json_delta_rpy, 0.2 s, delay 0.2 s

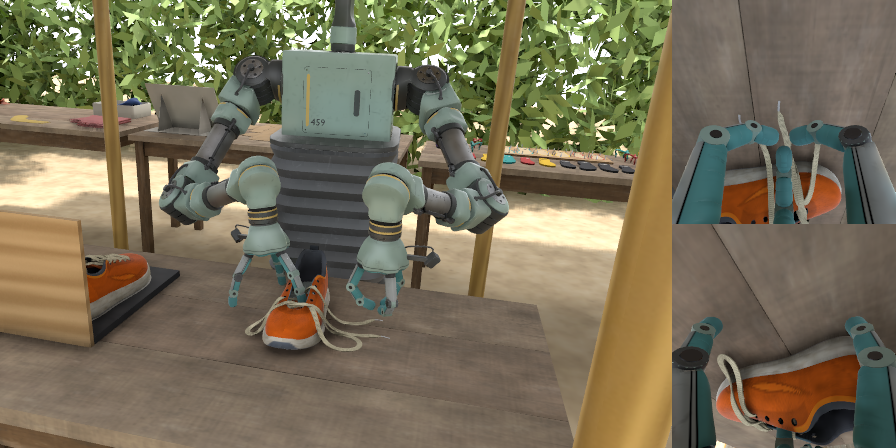R 440 -73 33, 8 15 -99, -49 87 9, 142, tips 0 -82 146, 71 41 147, -71 42 146. L 512 151 54, 0 0 -100, 91 41 0, 14, tips 0 15 132, 13 -8 133, -13 -8 133. Base. Camera 1448 172 535, -94 -11 -32, -13 99 5

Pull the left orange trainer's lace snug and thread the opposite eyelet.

{"right": {"position": {"x": -0.3, "y": 0.0, "z": -1.3}}, "left": {"position": {"x": -0.9, "y": -5.3, "z": -2.9}, "rotation": {"roll": 0.0, "pitch": 0.1, "yaw": -3.4}}}
